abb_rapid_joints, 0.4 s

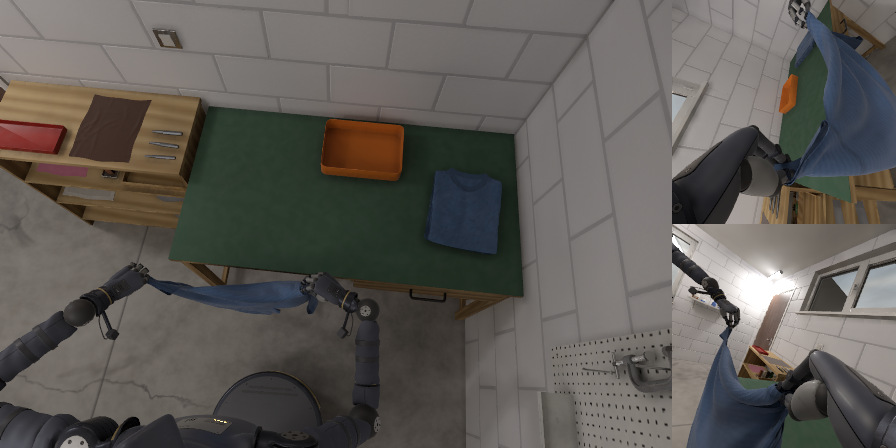R joints 10 31 -1 93 106 -66 -57, 510 -188 1060, 14 70 -70, 49 56 66, 0, tips 10 46 122, 21 46 124, 3 52 128, -13 47 122, -27 49 110. L joints 95 85 -115 121 -121 18 168, 508 322 1097, 51 12 -85, -53 83 -19, 0, tips 16 -43 123, 22 -54 127, 4 -47 125, -13 -47 121, -27 -49 110. Torso joints 851. Base. Camera 237 -303 2361, 36 2 -93, 7 -100 0
T_ROB_R: MoveAbsJ [9.7,30.9,-1.0,93.3,105.8,-66.4,-56.9], vmax, fine, tool0;
T_ROB_R: g_MoveTo 0.0;
T_ROB_R: Set_thumb [10.1,46.4,121.8];
T_ROB_R: Set_index [21.3,46.0,124.2];
T_ROB_R: Set_middle [2.9,52.0,127.6];
T_ROB_R: Set_ring [-12.8,47.1,122.1];
T_ROB_R: Set_little [-27.1,49.1,109.5];
T_ROB_L: MoveAbsJ [95.1,85.3,-115.0,120.5,-120.5,18.4,167.7], vmax, fine, tool0;
T_ROB_L: g_MoveTo 0.0;
T_ROB_L: Set_thumb [16.2,-43.1,123.5];
T_ROB_L: Set_index [22.1,-53.6,126.6];
T_ROB_L: Set_middle [3.7,-46.8,125.4];
T_ROB_L: Set_ring [-12.9,-47.0,121.5];
T_ROB_L: Set_little [-27.1,-48.8,109.6];
Set_torso [851.0];
Set_base [0.0,0.0,0.0];

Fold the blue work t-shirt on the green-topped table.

T_ROB_R: MoveAbsJ [10.0,29.6,-1.4,90.7,105.1,-67.5,-61.7], vmax, fine, tool0;
T_ROB_R: g_MoveTo 0.3;
T_ROB_R: Set_thumb [21.4,82.4,98.0];
T_ROB_R: Set_index [17.2,23.5,111.1];
T_ROB_R: Set_middle [5.8,34.4,118.0];
T_ROB_R: Set_ring [-12.8,47.4,122.0];
T_ROB_R: Set_little [-27.5,49.5,109.5];
T_ROB_L: MoveAbsJ [73.8,84.3,-95.7,119.2,-125.1,17.8,171.4], vmax, fine, tool0;
T_ROB_L: Set_thumb [22.1,-82.8,97.1];
T_ROB_L: Set_index [17.9,-22.9,110.9];
T_ROB_L: Set_middle [5.5,-34.3,117.4];
Set_torso [848.8];
